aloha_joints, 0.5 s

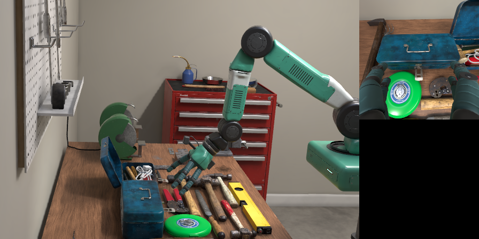R joints 17 51 124 -18 -38 91, 601 -116 150, 68 -1 -74, 0 -100 1, 126, tips 18 -74 147, 18 74 147, -18 74 147, -18 -74 147. Torso joints 924. Camera 837 1521 767, -14 -96 -24, -99 13 6
[0.296, 0.885, 2.172, -0.307, -0.664, 1.589, 1.00, 0.018, -0.074, 0.147, 0.018, 0.074, 0.147, -0.018, 0.074, 0.147, -0.018, -0.074, 0.147, 0.924]

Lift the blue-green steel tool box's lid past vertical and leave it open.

[0.291, 0.927, 2.133, -0.328, -0.649, 1.610, 1.00, 0.018, -0.074, 0.147, 0.018, 0.074, 0.147, -0.018, 0.074, 0.147, -0.018, -0.074, 0.147, 0.924]
